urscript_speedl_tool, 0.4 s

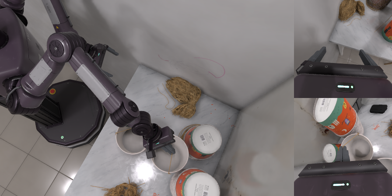R 96 947 84, 56 74 -37, -83 48 -28, 0. L -174 1106 531, 67 73 -11, -22 6 -97, 110. Camera 1262, 0 95 30, 100 0 0

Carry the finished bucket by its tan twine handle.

speedl(in_tool([0.027, -0.042, -0.065, 0.26, -0.26, -0.42]), a=5) # right
rq_move(255) # right
speedl(in_tool([0.000, 0.000, 0.000, 0.00, 0.00, 0.00]), a=5) # left
rq_move(0) # left
